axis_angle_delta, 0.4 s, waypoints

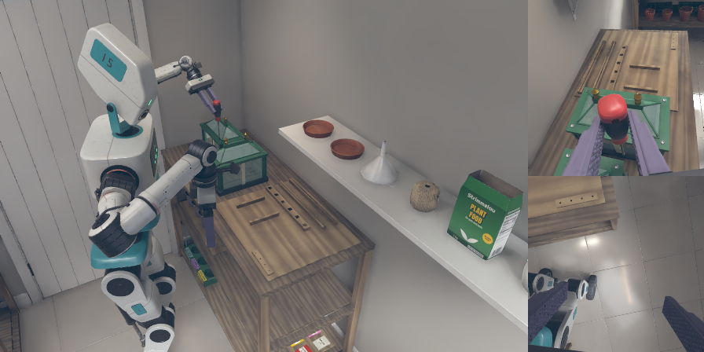R 320 -349 342, 0 0 -100, 0 -100 0, 128. L 387 466 346, 47 -58 -67, -78 -63 0, 32. Base. Camera 340 -1297 1159, 12 82 -56, 99 -15 0

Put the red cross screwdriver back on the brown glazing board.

right position: 0.0 0.0 0.0
left position: -4.7 -10.4 0.8; rotation: 0.08 -0.32 -0.95 28.5; gripper: 0.0
base: 0.0 0.0 0.0
